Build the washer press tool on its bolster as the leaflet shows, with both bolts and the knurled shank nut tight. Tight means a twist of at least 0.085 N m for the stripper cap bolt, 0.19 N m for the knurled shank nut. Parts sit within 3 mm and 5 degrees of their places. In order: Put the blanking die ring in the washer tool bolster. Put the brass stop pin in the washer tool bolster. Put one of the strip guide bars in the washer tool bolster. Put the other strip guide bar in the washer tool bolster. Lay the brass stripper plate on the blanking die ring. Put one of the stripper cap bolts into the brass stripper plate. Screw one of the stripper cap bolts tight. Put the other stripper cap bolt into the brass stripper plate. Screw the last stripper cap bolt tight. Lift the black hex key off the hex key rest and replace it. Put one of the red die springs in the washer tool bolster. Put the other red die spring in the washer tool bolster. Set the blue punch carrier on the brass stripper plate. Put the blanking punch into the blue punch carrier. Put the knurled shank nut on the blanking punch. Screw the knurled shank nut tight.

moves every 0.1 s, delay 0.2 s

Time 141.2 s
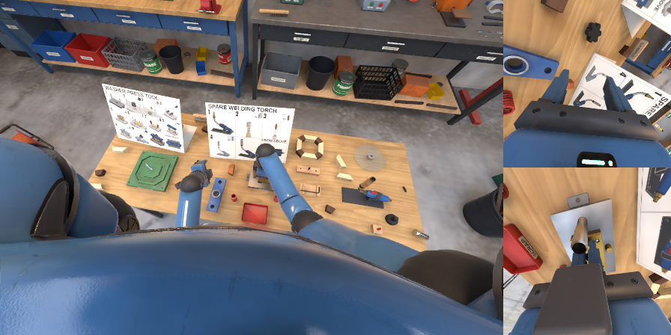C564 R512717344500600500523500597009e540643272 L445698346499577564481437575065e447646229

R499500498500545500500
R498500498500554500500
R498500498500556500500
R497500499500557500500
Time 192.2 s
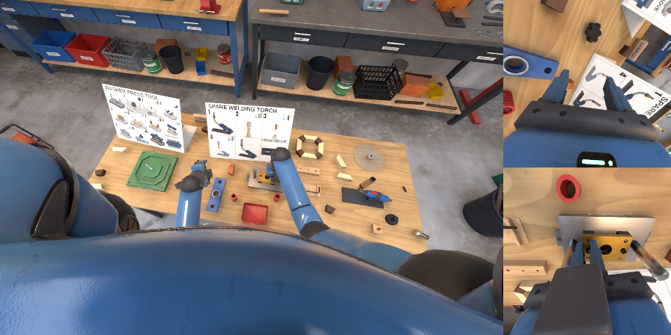C564 R527717340500600500400500497014e547646264 L445698346499577564481437575065e447646229

R497500500500545500500
R497500501500555500500
R497500502500557500500
R498500503500558500500
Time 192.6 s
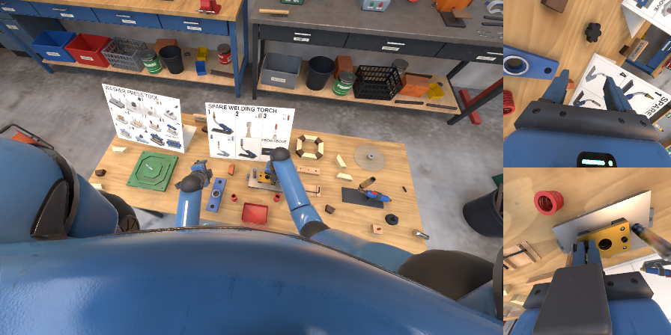C564 R526717340500600500415500553009e546646264 L445698346499577564481437575065e447646229

R498500503500558500500
R499500503500558500500
R500500504500558500500
R501500504500558500500
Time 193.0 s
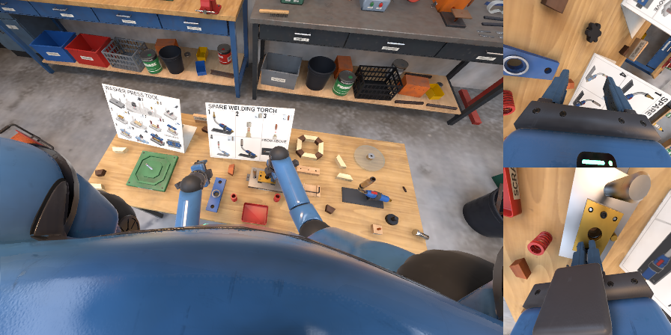C564 R525717342500600500488500599009e546646266 L445698346499577564481437575065e447646229

R501500504500558500500
R502500503500558500500
R503500503500558500500
R503500502500558500500
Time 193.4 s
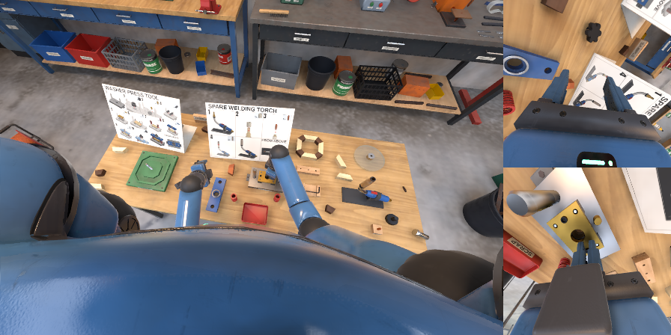C564 R525717343500600500570500571009e546645267 L445698346499577564481437575065e447646229

R504500501500558500500
R504500500500558500500
R504500500500554500500
R502499500500533500500
